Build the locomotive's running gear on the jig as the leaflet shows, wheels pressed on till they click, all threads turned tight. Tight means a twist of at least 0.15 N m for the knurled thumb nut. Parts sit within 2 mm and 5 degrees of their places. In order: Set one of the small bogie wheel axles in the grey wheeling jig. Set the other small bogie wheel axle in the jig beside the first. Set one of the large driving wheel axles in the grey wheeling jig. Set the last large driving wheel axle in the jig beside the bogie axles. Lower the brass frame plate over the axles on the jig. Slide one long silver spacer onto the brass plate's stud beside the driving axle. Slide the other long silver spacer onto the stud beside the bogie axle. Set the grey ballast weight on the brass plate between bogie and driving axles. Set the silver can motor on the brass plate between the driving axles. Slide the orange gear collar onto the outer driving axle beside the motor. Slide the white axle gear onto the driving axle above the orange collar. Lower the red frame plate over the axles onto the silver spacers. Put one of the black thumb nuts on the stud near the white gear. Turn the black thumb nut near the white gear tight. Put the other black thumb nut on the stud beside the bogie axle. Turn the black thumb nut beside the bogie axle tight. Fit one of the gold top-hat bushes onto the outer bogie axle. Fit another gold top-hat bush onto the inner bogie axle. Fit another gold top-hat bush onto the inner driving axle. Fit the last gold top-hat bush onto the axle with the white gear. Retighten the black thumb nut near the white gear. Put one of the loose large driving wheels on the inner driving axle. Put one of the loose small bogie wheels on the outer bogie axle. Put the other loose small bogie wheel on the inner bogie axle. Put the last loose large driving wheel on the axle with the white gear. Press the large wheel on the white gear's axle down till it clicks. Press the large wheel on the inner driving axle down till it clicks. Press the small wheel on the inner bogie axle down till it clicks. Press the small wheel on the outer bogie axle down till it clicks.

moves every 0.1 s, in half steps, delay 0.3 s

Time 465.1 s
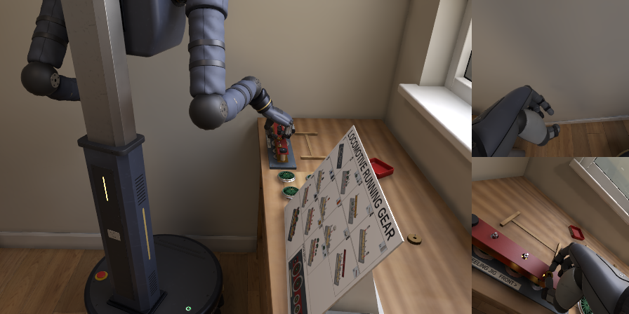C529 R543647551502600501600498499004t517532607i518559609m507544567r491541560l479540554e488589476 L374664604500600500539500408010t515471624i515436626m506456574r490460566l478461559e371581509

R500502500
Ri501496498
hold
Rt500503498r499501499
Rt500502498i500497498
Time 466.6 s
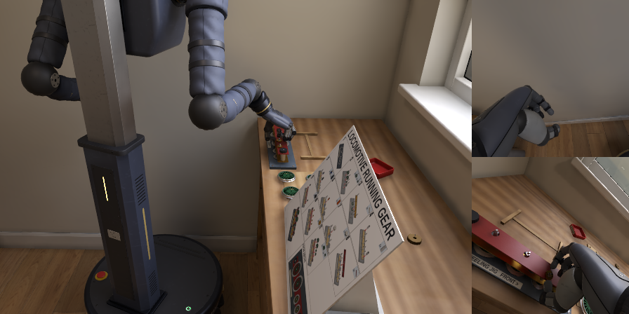C529 R543649551502600501600498499015t517525607i517567608m507544569r490541561l479540555e488590476 L374664604500600500539500408010t515471624i515436626m506456574r490460566l478461559e371581509

Rr500500502
Rr500500502
R500498500t500499500
R500490500
R500478500
R500458500
R504444494e512492488
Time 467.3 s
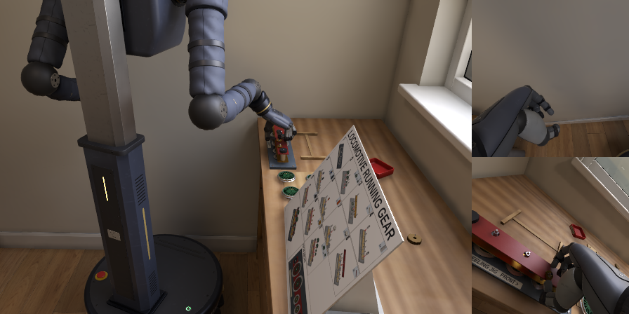C529 R543649551502600501600498499015t518526607i517568608m506543574r490540566l478539559e488590476 L374664604500600500539500408010t515471624i515436626m506456574r490460566l478461559e371581509

R524448472500500498500e520480472
R546462448500502498500e522468460
R562482430500504500500e522460454
R568498422500504498500e520456452
R570506420498504498500
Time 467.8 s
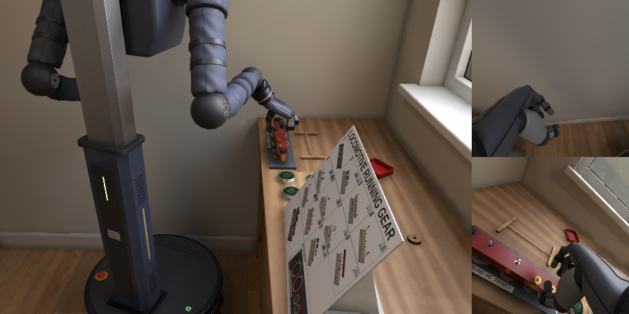C529 R545638549503600501600497499015t517525607i517568608m506543574r490540566l478539559e490587472 L374664604500600500539500408010t515471624i515436626m506456574r490460566l478461559e371581509

R570508420498504498500
R568512422500504498500
R566520424500504498500e516466474
R560536432500504498500e516478486
R548550446500504498500e512496500
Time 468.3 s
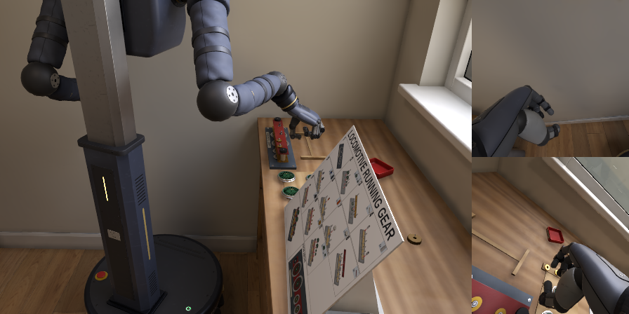C529 R563637528504600500600496495015t517525607i517568608m506543574r490540566l478539559e495576460 L374664604500600500539500408010t515471624i515436626m506456574r490460566l478461559e371581509

R526550468
R508540490498502498500
R500522500
hold
hold
